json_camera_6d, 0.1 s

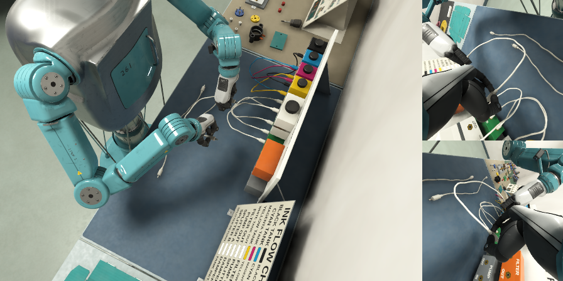R 3 -5 1034, 34 56 76, 43 -81 41, 1, tips 18 35 106, 19 57 108, 6 45 63. L 70 -134 1100, 38 26 89, 42 -90 8, 2, tips 18 -35 106, 19 -57 107, 7 -45 63. Base. Camera 1088, 6 -43 -90
{"right": {"position": [0.003, -0.005, 1.034], "rotation": [-0.840, -0.185, 0.510, 0.426, -0.807, 0.408], "gripper": 0.001, "thumb": [0.018, 0.035, 0.106], "index": [0.019, 0.057, 0.108], "middle": [0.006, 0.045, 0.063]}, "left": {"position": [0.070, -0.134, 1.100], "rotation": [-0.822, -0.343, 0.455, 0.421, -0.903, 0.082], "gripper": 0.002, "thumb": [0.018, -0.035, 0.106], "index": [0.019, -0.057, 0.107], "middle": [0.007, -0.045, 0.063]}, "base": [0.000, 0.000, 0.000]}

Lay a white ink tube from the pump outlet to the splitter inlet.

{"right": {"position": [0.017, 0.008, 1.047], "rotation": [-0.840, -0.186, 0.509, 0.426, -0.807, 0.408], "gripper": 0.000, "thumb": [0.019, 0.043, 0.102], "index": [0.020, 0.048, 0.103], "middle": [0.006, 0.045, 0.063]}, "left": {"position": [0.078, -0.125, 1.106], "rotation": [-0.822, -0.343, 0.454, 0.422, -0.903, 0.081], "gripper": 0.000, "thumb": [0.018, -0.041, 0.103], "index": [0.020, -0.048, 0.102], "middle": [0.007, -0.045, 0.063]}, "base": [0.000, 0.000, 0.000]}
